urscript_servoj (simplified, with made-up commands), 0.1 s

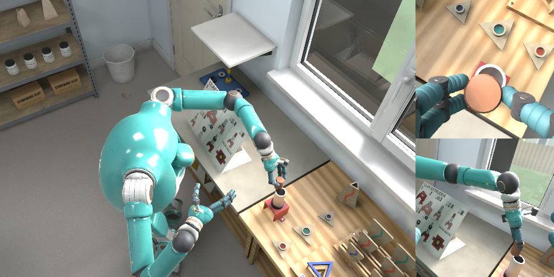R joints 14 51 43 133 126 -70 52, 306 -238 445, 37 92 -7, 89 -34 29, 126, tips 0 -75 146, 12 74 147, -12 74 147. L joints 92 31 -61 83 -114 80 -46, 581 -37 248, 43 -20 -88, -43 -90 0, 30, tips 0 23 145, 12 -24 146, -12 -24 146. Torso joints 479. Base. Camera 337 -978 1665, -5 63 -78, 100 9 1
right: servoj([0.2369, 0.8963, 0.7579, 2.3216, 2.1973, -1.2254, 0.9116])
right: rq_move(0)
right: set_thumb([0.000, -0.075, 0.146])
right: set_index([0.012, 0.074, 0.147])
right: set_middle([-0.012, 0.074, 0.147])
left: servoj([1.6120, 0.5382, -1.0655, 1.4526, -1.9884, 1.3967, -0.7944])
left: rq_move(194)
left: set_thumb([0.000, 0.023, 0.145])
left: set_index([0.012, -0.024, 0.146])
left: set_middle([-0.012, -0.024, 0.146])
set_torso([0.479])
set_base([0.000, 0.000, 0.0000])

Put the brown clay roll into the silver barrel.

right: servoj([0.2370, 0.8966, 0.7577, 2.3225, 2.1972, -1.2249, 0.9121])
left: servoj([1.6308, 0.4821, -1.0791, 1.3595, -1.9903, 1.3811, -0.8242])
left: rq_move(223)
left: set_thumb([0.000, 0.014, 0.142])
left: set_index([0.012, -0.018, 0.145])
left: set_middle([-0.012, -0.017, 0.145])
set_base([0.000, 0.000, 0.0002])
